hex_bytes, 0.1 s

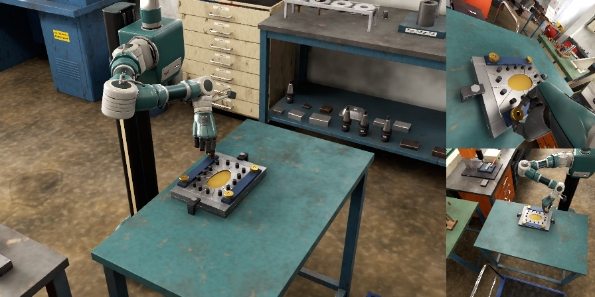R -65 933 1452, 0 100 1, 12 1 -99, 11, tips 13 28 124, 16 64 125, 6 44 71, -10 40 63, -21 39 57. Base. Camera 993, -1 53 85, 100 3 0

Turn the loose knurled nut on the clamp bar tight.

8008008008067FBABDFFF80881E7FB8027F27F98008017F18017FF7F2800800800800800800
